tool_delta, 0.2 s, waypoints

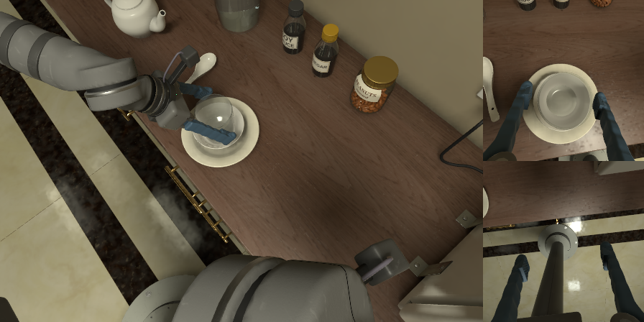R 1 416 -24, 0 100 0, 67 0 -74, 124. L -110 620 356, 49 84 24, 42 1 -91, 106. Camera 705, -8 92 37, 100 9 0

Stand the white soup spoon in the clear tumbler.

L502500496500500500500
